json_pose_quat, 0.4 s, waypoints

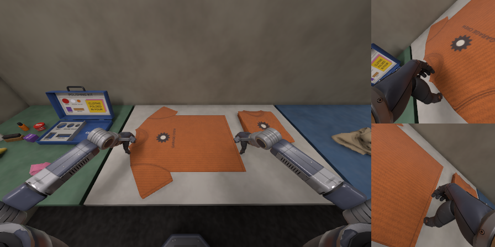R 551 -305 879, 2 0 -100, 100 0 2, 64, tips 15 9 125, 21 87 126, 4 90 125, -12 89 122, -27 92 108. L 549 311 879, 1 0 -100, -100 0 -1, 63, tips 16 -11 125, 21 -88 126, 4 -91 125, -12 -90 122, -28 -91 108. Base. Head 0 42. Camera 117 0 1450, 74 0 -67, 0 -100 0
{"right": {"position": [0.551, -0.305, 0.879], "rotation": [0.006, 0.706, 0.708, 0.005], "gripper": 0.064, "thumb": [0.015, 0.009, 0.125], "index": [0.021, 0.087, 0.126], "middle": [0.004, 0.090, 0.125], "ring": [-0.012, 0.089, 0.122], "little": [-0.027, 0.092, 0.108]}, "left": {"position": [0.549, 0.311, 0.879], "rotation": [0.004, -0.708, 0.706, -0.004], "gripper": 0.063, "thumb": [0.016, -0.011, 0.125], "index": [0.021, -0.088, 0.126], "middle": [0.004, -0.091, 0.125], "ring": [-0.012, -0.090, 0.122], "little": [-0.028, -0.091, 0.108]}, "base": [0.000, 0.000, 0.000], "head": [-0.001, 0.734]}

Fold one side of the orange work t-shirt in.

{"right": {"position": [0.551, -0.304, 0.845], "rotation": [0.008, 0.706, 0.708, 0.006], "gripper": 0.057, "index": [0.021, 0.083, 0.125], "middle": [0.004, 0.084, 0.125], "ring": [-0.012, 0.084, 0.122], "little": [-0.028, 0.089, 0.109]}, "left": {"position": [0.549, 0.311, 0.844], "rotation": [0.006, -0.708, 0.706, -0.007], "gripper": 0.059, "thumb": [0.015, -0.013, 0.125], "index": [0.021, -0.085, 0.125], "middle": [0.003, -0.087, 0.125], "ring": [-0.012, -0.085, 0.122], "little": [-0.028, -0.086, 0.109]}}
